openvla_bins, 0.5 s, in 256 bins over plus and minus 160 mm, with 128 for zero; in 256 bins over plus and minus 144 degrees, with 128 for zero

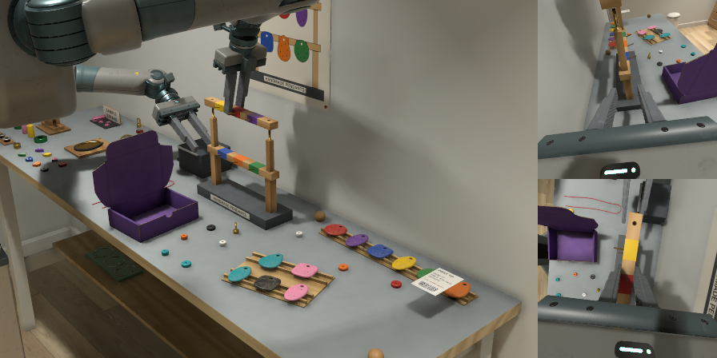R -90 -182 1824, -15 81 57, 77 -26 58, 25. L -186 -96 1990, 57 71 -41, -76 27 -59, 42. Base. Camera 826, -2 -92 -40

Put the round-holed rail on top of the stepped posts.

128 136 131 128 128 128 31 128 128 128 128 128 128 84 128 128 128
